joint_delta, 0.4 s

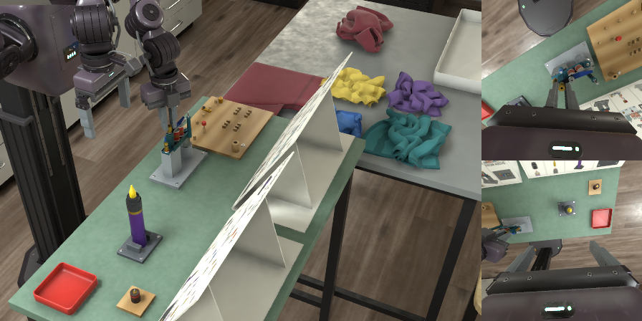R joints 163 36 -145 100 -84 51 128, 441 -289 328, 0 0 -100, 0 -100 0, 110. L joints 140 -9 -129 95 -38 46 -15, 439 -70 167, 0 1 -100, 54 84 1, 12. Torso joints 752. Base. Camera 1134 -1083 1047, -34 69 -63, 90 44 0

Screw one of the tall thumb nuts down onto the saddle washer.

R500500500499500500500500 L500497496499506501023490 B500500500
